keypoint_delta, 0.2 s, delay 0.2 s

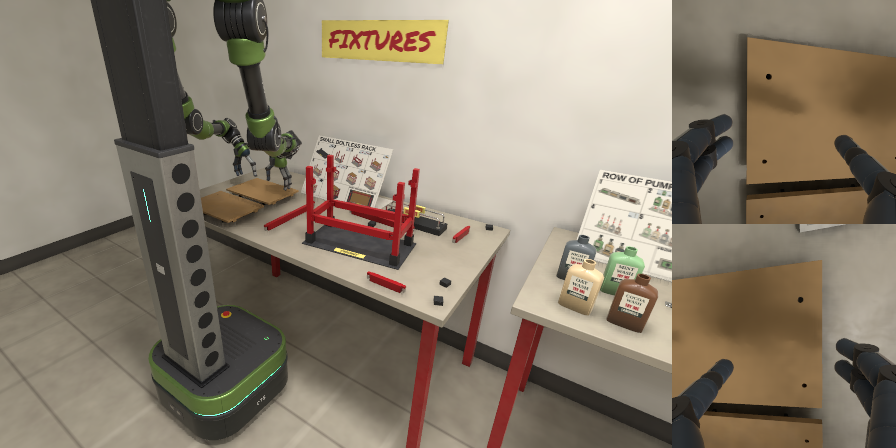R -266 641 1748, -9 99 13, 80 15 -58, 100, tips 0 -59 145, 12 58 147, -12 58 147. L -435 640 1872, 15 99 -5, 79 -15 -59, 100, tips 0 59 145, 12 -58 147, -12 -58 146. Base. Camera 1477, 1 44 90, 100 -1 0

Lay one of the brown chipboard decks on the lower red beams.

R498541499505500498497499503t500500500i500500500m500500500 L501542496502500497495500503t500500500i500500500m500500500 B500500500
